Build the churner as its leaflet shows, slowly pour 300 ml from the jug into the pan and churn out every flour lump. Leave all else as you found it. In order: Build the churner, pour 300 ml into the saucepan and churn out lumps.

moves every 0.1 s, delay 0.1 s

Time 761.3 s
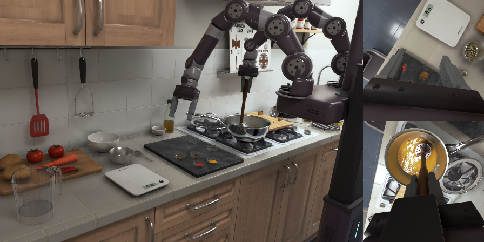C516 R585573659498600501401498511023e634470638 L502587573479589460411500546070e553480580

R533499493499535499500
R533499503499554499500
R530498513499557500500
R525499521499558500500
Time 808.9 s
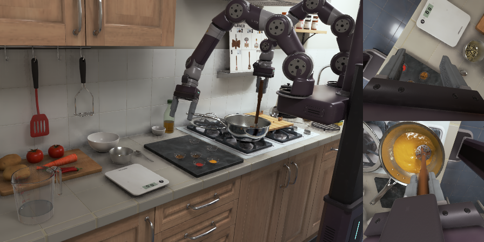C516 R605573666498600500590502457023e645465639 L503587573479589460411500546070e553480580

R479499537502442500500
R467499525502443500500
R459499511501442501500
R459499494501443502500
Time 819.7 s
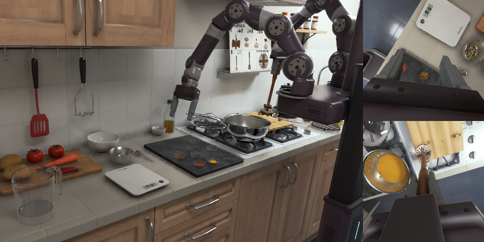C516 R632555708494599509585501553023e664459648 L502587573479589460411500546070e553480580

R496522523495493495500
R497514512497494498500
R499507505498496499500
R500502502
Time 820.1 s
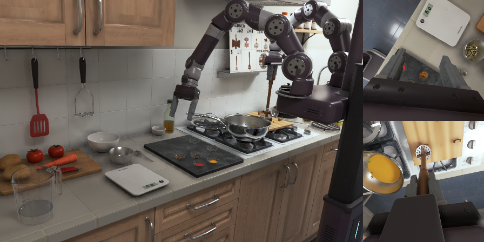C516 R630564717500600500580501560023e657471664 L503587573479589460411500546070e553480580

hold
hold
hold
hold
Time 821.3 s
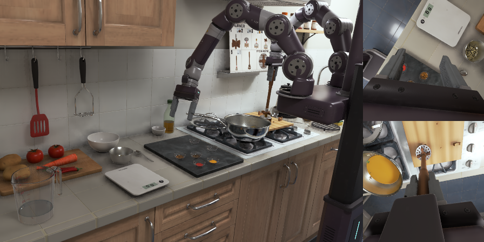C516 R631565717497600503579500561023e658469663 L503587573479589460411500546070e553480580

R501499499
hold
hold
R501498498
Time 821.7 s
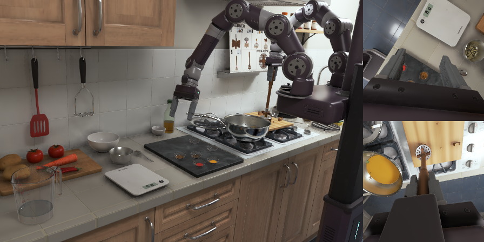C516 R631565717498600503579500561023e658470663 L503587573479589460411500546070e553480580

hold
hold
R501499499
hold
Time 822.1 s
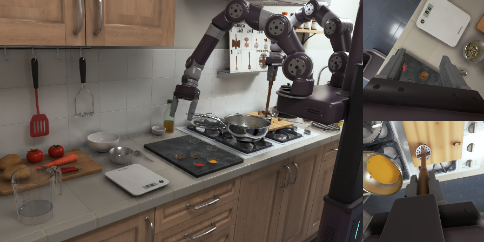C516 R631565717498600503579500561023e658469663 L503587573479589460411500546070e553480580

hold
R502499499500501500500
R502501499
R501503500
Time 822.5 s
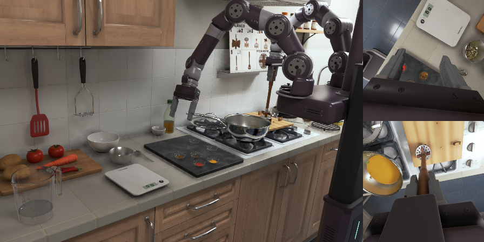C516 R631565716498600503580500560023e658470663 L503587573479589460411500546070e553480580

R501504500
R501505499
R501507499
R501508499
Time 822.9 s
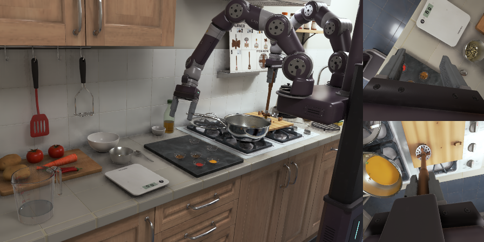C516 R631568717498600503580500560023e658471664 L503587573479589460411500546070e553480580

R501507499
hold
hold
R502501499500500500517
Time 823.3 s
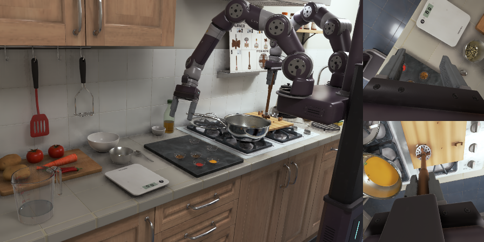C516 R631570717498600503580500560023e657472665 L503587573479589460411500546070e553480580

hold
hold
hold
R502499498500500500505
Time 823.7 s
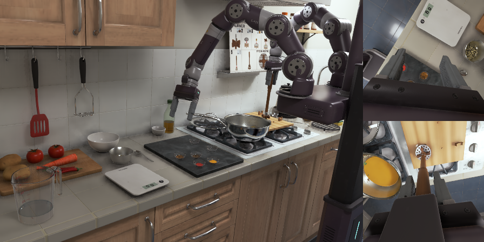C516 R631571717498600503580500560040e657472665 L503587573479589460411500546070e553480580

R508498490
R515498481501500501505
R519496474503502502500
R521495468505504503500
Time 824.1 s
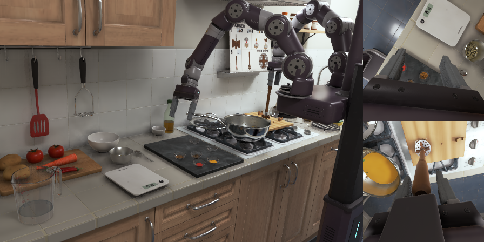C516 R635571711497600504580500560050e659469662 L502587573479589460411500546070e553480580

R517495468509507506500
R512495471512509508500
R507496481512508508500
R504497491510506507500
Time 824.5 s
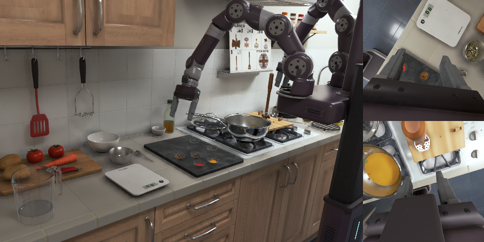C516 R640569698489597521586499551050e666461647 L503587573479589460411500546070e553480580

R503499497507504506500
R502500498505503504500
R502499499502502502500
hold
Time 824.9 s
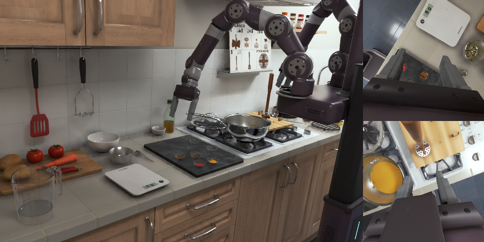C516 R641568697484593532589500545050e669459641 L502587573479589460411500546070e553480580

hold
hold
hold
hold
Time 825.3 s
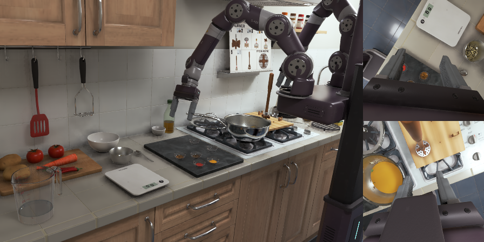C516 R641568696484593532589500545050e669459641 L503587573479589460411500546070e553480580

hold
R501500500
hold
hold
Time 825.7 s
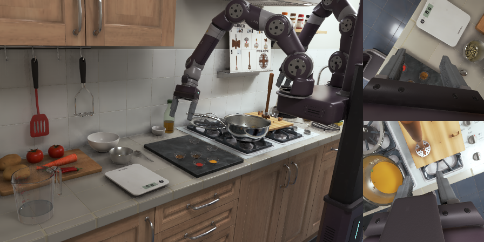C516 R641568697484594532589500545050e669459641 L503587573479589460411500546070e553480580

hold
hold
hold
hold
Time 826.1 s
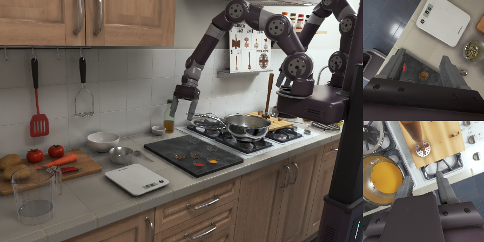C516 R641568697484594532589500545050e669459641 L503587573479589460411500546070e553480580

hold
hold
hold
hold
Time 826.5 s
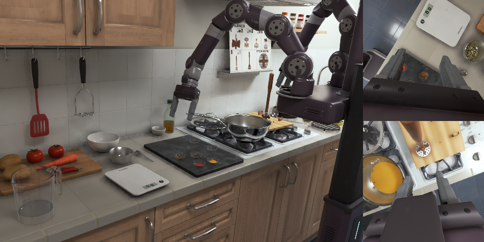C516 R641568697484594532589500545050e669459641 L503587573479589460411500546070e553480580

hold
hold
hold
hold
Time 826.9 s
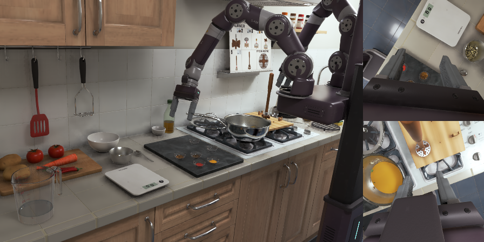C516 R641568697484594532589500545050e669459641 L503587573479589460411500546070e553480580

hold
hold
hold
hold
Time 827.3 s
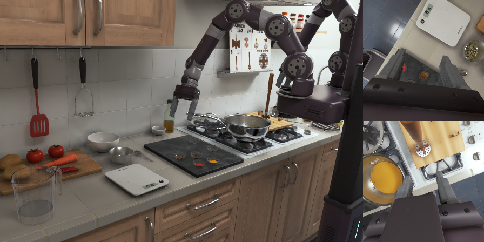C516 R641568697484594532589500545050e669459641 L503587573479589460411500546070e553480580

done
